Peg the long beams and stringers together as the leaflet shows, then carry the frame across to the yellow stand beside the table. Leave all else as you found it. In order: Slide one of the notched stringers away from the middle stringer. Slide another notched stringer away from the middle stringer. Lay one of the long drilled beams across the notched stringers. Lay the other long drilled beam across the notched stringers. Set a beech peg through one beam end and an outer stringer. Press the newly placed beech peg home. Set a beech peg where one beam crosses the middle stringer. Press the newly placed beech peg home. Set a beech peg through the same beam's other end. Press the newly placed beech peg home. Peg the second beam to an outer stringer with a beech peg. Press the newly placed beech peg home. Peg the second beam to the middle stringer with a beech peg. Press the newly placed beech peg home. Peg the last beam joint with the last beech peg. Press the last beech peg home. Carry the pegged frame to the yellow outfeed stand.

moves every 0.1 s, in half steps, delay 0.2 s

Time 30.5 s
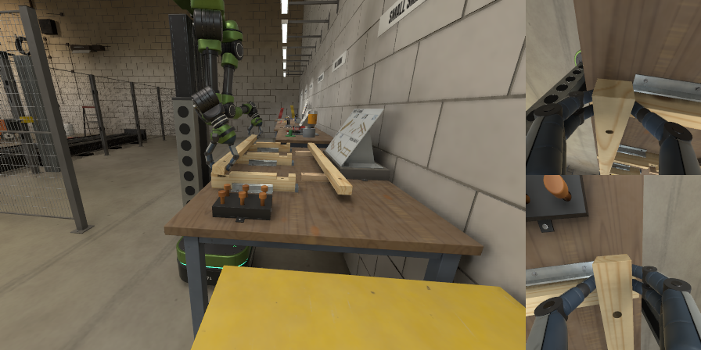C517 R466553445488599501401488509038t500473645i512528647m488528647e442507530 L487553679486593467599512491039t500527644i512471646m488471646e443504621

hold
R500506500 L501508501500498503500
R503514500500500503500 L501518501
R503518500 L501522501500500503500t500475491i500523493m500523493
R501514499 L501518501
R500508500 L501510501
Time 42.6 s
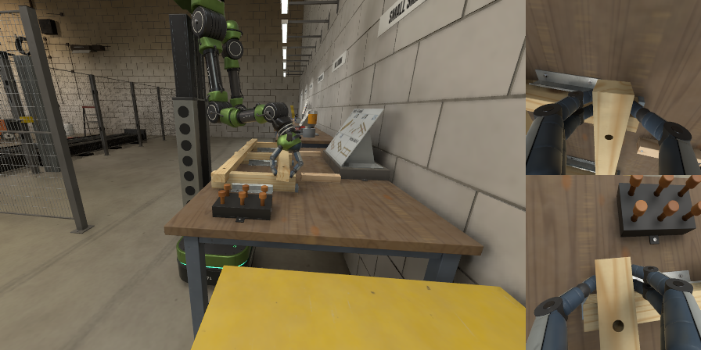C517 R524557440483589458401485509038t500473644i512529646m488529646e452506522 L545557674484597483598515491039t500526645i512470646m488471646e460507646

R497510503498500484500 L497510500498500484500
R496514501498500482500 L496514501498498482500
R496514501498500484500 L497514500498498484500
R497512500 L497514500500500489500
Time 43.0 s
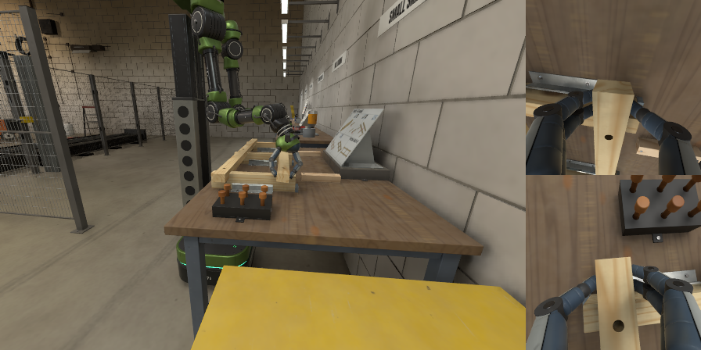C517 R524559440489590458401492509038t500474644i512529646m488529646e450506524 L545559674491598483599508491039t500526645i512470646m488471646e457507644

R497508500500500494500 L497508500t500475491m500524492
L497506500500500497500
R499502501
hold
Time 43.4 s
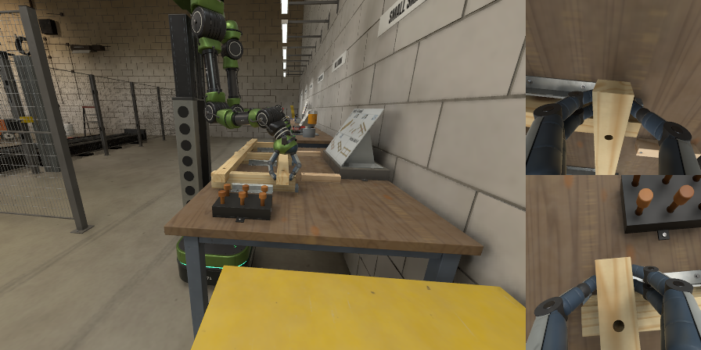C517 R524560440493590458400497509038t500474644i512529646m488529646e448507525 L544561674496598483600503491039t500526645i512470646m488471646e454507643

hold
R499502501t500512497i500488497m500488497 L499504501t500487496i500512497m500512497
Rt500499500i500499500m500499500 Lt500499500i500501500m500501500
Rt500499500i500501500m500501500 Lt500502500i500499500m500499500
R497502500500500500500t500497500i500502500m500502500 L499502501500500500500t500503500i500498500m500498500
Rt500497500i500503500m500503500 Lt500503500i500497500m500497500
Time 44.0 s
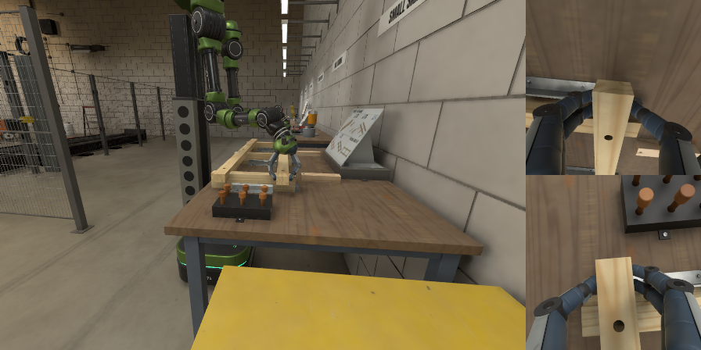C517 R524561440494590457400497509042t500472644i512531646m488531647e448507525 L544561674496598483600503491042t500528645i512469646m488469647e454507643

R497500500t500494500i500504500m500504500 Lt500509500i500492500m500493500
Rt500495501 Li500492500m500493500
Rt500496501i500501500m500501500 Lt500507500i500496500m500496500
Lt500503501
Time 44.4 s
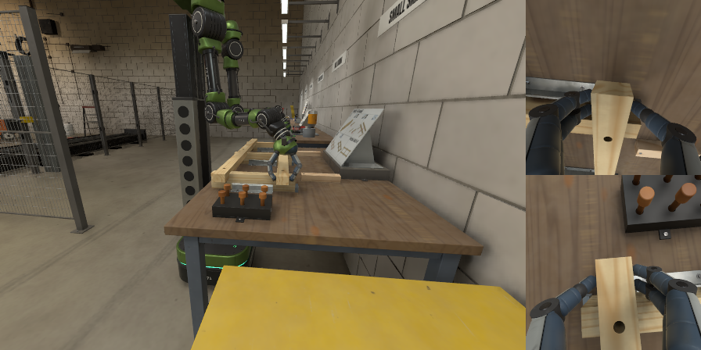C517 R524561440494590457400497509051t500467645i512535646m488535647e448507525 L545562674496598483600503491056t500535645i512462646m488463647e454507643

Rt500498500 Lt500502501i500501500
R499494501t500499500 L499494499
R499486501 L499484499
R497470500 L497464500
R497454500 L494442503
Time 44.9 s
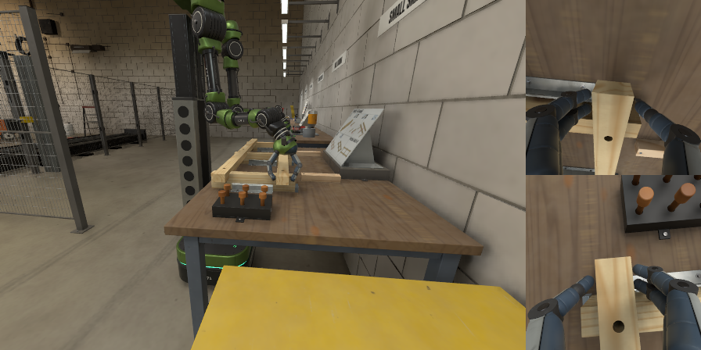C517 R524560440494590457400497509053t500464645i512535646m488535647e448507525 L545561674496598483600503491060t500539646i512462646m488462647e454507643

R494446492503500500500 L485430510500498500500
R490448482507502501500 L468428522501494499500
R478458459517506503500 L443438539501490499500
R465468436528508502500 L416448558504486499500
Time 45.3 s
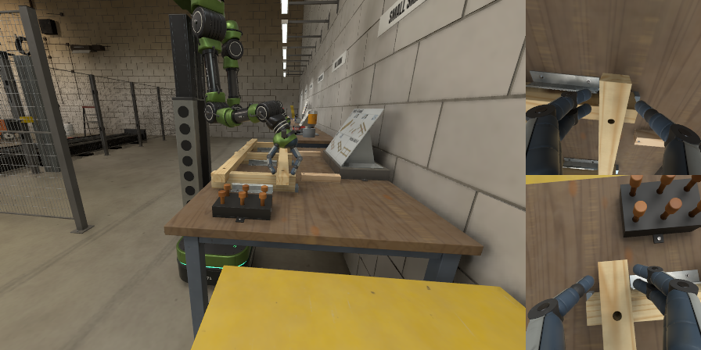C517 R523552439494591459400497509053t500464645i512535646m488535647e448506524 L543550675497598483600502492060t500539646i512462646m488462647e453507642

R450478410538512501500 L395460574506484500500
R442486394545514499500 L383472584507480498500
R442492394544516498500 L376484588507480498500
R446494403540514496500 L374492590508478500500
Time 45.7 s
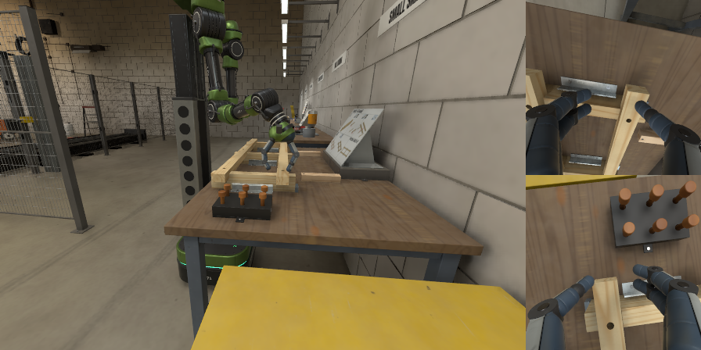C517 R516548426491597478401494514053t500464645i512535646m488535647e455504512 L527542687500599485600501501060t500539646i512462646m488462647e448507638

R458496426531510497500 L373496591510478501500
R469496451523506497500 L373500591509478503500
R483496472513504498500 L373502594509480503500
L373502594507480504500
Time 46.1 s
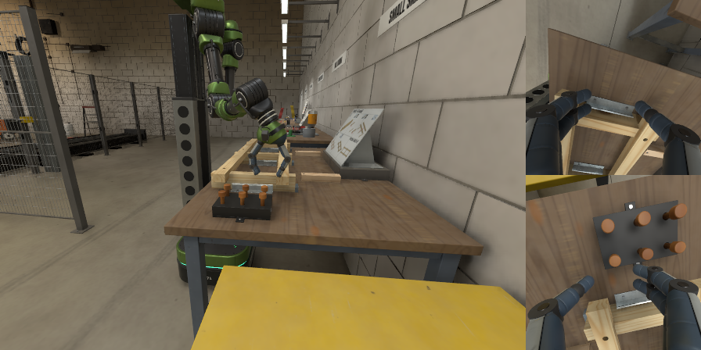C517 R508548412493600499402493520053t500464645i512535646m488535647e459498494 L506541702503599490599499515060t500539646i512462646m488462647e447506633

L372502596507478504500
L373502594507478504500
L373502594507478504500
L374502593509480506500
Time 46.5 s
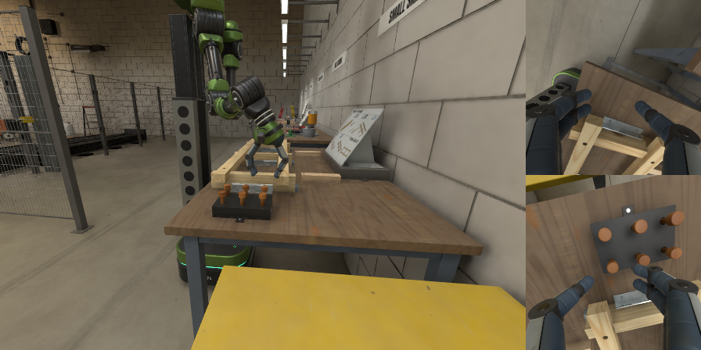C517 R507548411493600502402493521053t500464645i512535646m488535647e459497492 L485541718503600494596499527060t500539646i512462646m488462647e451507635

L383500584507480504500
L397500575507482504500
L420500559504486504500
L443500542
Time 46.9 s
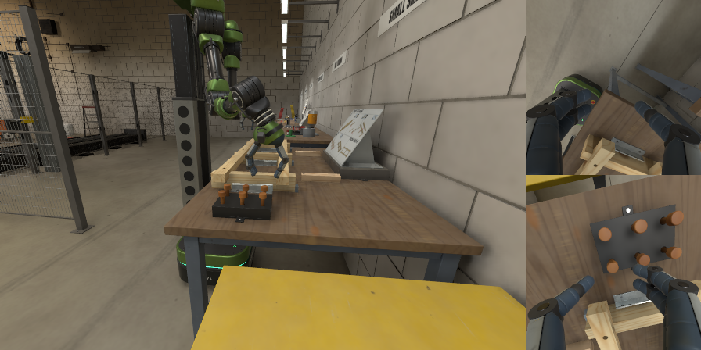C517 R507548411493600501402493521053t500464645i512535646m488535647e459497492 L465541733502600498592499538060t500539646i512462646m488462647e452507644

L465500525503496503500
R499500501 L483500512501498501500
hold
L499500501
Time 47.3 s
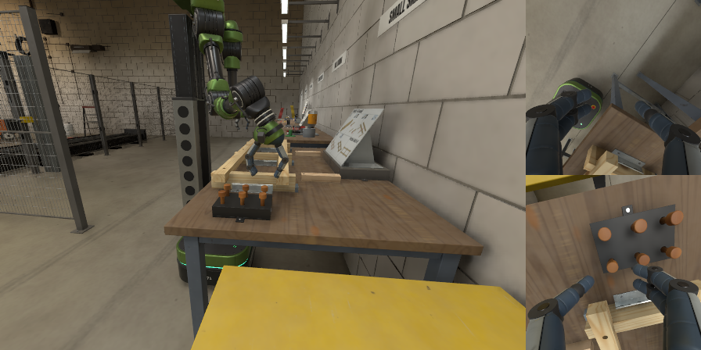C517 R507548411493600501402493521053t500464645i512535646m488535647e459497492 L458541739500600500591500542060t500539646i512462646m488462647e451507649

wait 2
R500508500t500508500i500492500m500492500
R500520500t500512500i500488500m500488500
R500540500t500503500i500498500m500498500
R499552499t500511497i500491498m500491498
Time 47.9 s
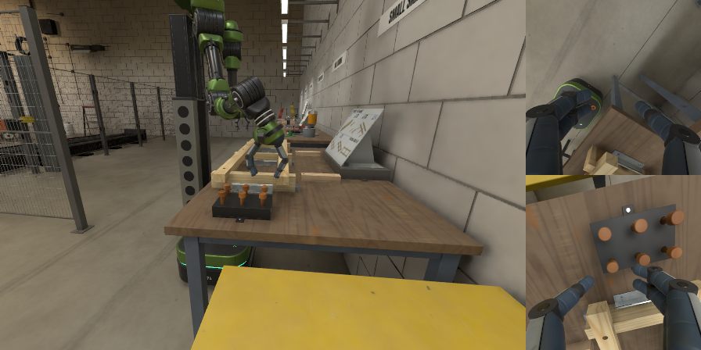C517 R507549411493600501402493521046t500468645i512531646m488531647e459497492 L458541739500600500591500542060t500539646i512462646m488462647e451507649

R497552500t500501500i500499500m500499500
R497540500t500511497i500491498m500491498
R499522501t500499502i500499501m500499501
Rt500505499i500496499m500495499
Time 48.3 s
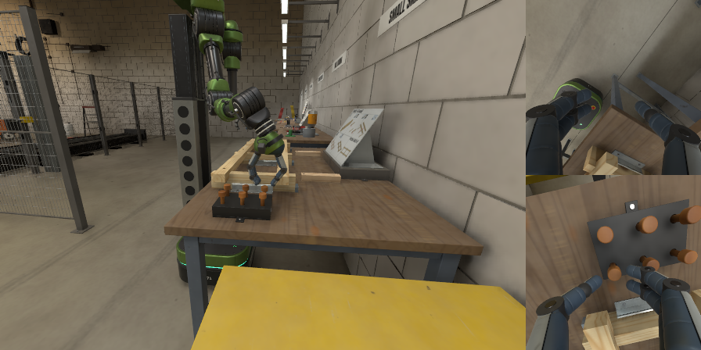C517 R507557411493600502402493521031t500476644i512524646m488524646e459496492 L458541739500600500591500542060t500539646i512462646m488462647e451507649

Rt500496502i500501501m500502501
Ri500501501
Rm500502501
Rt500504500i500497500m500497500
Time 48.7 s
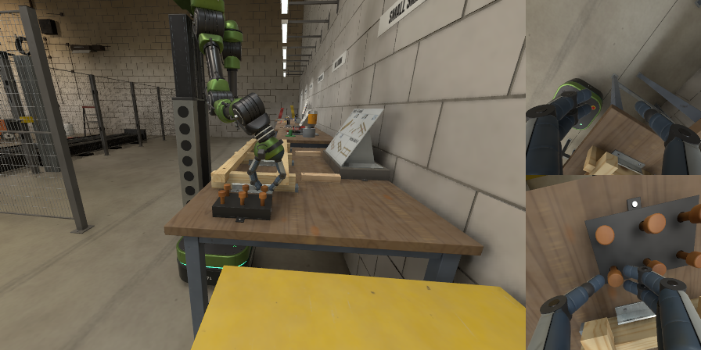C517 R507559411493600501402493521026t500478645i512522646m488521646e459497492 L458541739500600500591500542060t500539646i512462646m488462647e451507649

Ri500495500m500495500
Rt500505500i500495500
Rt500505500i500495500m500496500
Rt500505500i500495500m500496500
